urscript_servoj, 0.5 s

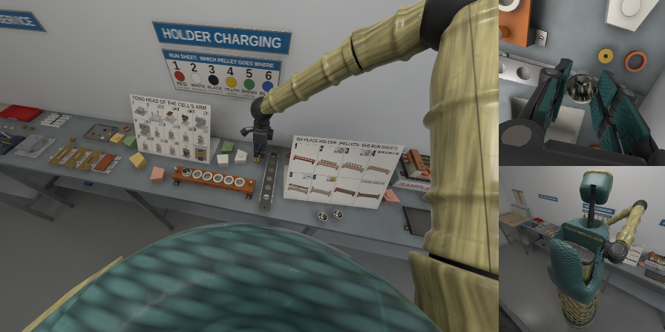R joints 116 3 43 101 -64 -46 -17, 670 96 990, -1 -2 -100, 100 2 -1, 34. Torso joints 797. Base. Camera 121 17 1636, 57 14 -81, 23 -97 0
servoj([2.0305, 0.0588, 0.7464, 1.7644, -1.1086, -0.7945, -0.2880])
rq_move(177)
set_torso([0.797])
set_base([0.000, 0.000, 0.0000])

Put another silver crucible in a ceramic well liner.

servoj([2.0950, -0.0757, 0.7649, 1.9102, -1.1436, -0.6925, -0.0481])
rq_move(189)
set_base([0.000, 0.000, 0.0003])
